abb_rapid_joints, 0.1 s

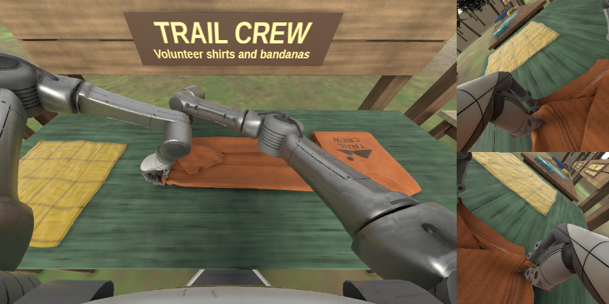R joints 77 4 -61 61 84 -60 -25, 649 242 823, 0 0 -100, 0 100 0, 0, tips 17 41 134, 25 57 136, 2 53 135, -12 50 131. L joints 90 54 -102 118 -98 99 -9, 454 249 823, 0 0 -100, 0 -100 0, 0, tips 17 -41 134, 26 -56 136, 2 -54 136, -11 -50 131. Torso joints 623. Base. Head 0 48. Camera 135 2 1320, 67 0 -75, 0 -100 0
T_ROB_R: MoveAbsJ [77.5,3.5,-61.2,61.4,83.7,-60.4,-24.8], vmax, fine, tool0;
T_ROB_R: g_MoveTo 0.0;
T_ROB_R: Set_thumb [17.1,41.2,133.5];
T_ROB_R: Set_index [24.7,56.7,135.6];
T_ROB_R: Set_middle [2.1,53.1,135.2];
T_ROB_R: Set_ring [-11.6,50.3,130.9];
T_ROB_L: MoveAbsJ [90.5,54.0,-101.9,117.6,-98.3,99.3,-8.7], vmax, fine, tool0;
T_ROB_L: g_MoveTo 0.0;
T_ROB_L: Set_thumb [16.9,-40.7,134.1];
T_ROB_L: Set_index [26.1,-55.6,135.7];
T_ROB_L: Set_middle [1.9,-54.3,135.6];
T_ROB_L: Set_ring [-11.4,-50.3,131.1];
Set_torso [623.1];
Set_base [0.0,0.0,0.0];
Set_head [0.0,48.0];

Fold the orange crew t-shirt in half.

T_ROB_R: MoveAbsJ [78.3,4.9,-60.4,63.7,83.9,-61.7,-23.4], vmax, fine, tool0;
T_ROB_R: Set_thumb [21.8,77.6,114.8];
T_ROB_R: Set_index [20.1,34.5,124.3];
T_ROB_R: Set_middle [5.5,41.0,128.5];
T_ROB_R: Set_ring [-11.4,50.9,131.7];
T_ROB_L: MoveAbsJ [92.1,54.4,-100.9,118.2,-96.3,100.6,-9.0], vmax, fine, tool0;
T_ROB_L: Set_thumb [21.6,-78.6,114.3];
T_ROB_L: Set_index [20.1,-34.1,124.6];
T_ROB_L: Set_middle [5.7,-40.5,128.1];
T_ROB_L: Set_ring [-11.2,-50.8,131.0];
Set_base [0.0,-0.1,0.0];
Set_head [-0.1,48.0];
